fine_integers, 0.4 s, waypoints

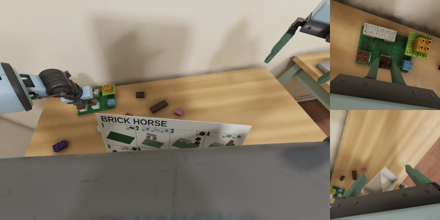R 400 -340 352, 0 0 -100, -65 -76 0, 110. L 528 351 60, 30 5 -95, 19 -98 1, 31. Base. Head -3 60. Camera 182 -3 549, 50 -3 -87, -5 -100 0
40001,-33962,35163,-29475,10791,-48,11000,52832,35061,5956,-30676,-2982,-4721,3056,0,0,0,-520,10521

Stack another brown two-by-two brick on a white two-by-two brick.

40002,-33959,35162,-29475,10791,-48,11000,52848,34966,4770,-30684,-2978,-4586,37,-9,14,1,-517,10518
